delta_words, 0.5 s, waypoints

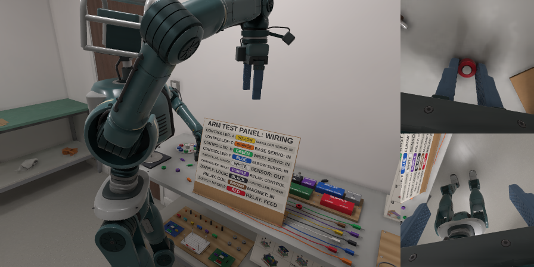R 139 145 683, 0 100 0, 4 0 -100, 110. L 13 685 1156, 1 100 0, 21 0 -98, 25. Base. Camera 701, 0 37 93, 100 0 0

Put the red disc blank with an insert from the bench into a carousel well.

R right 0 L left 3 up 28 away 10 tipaway 0 close 25 B500500500
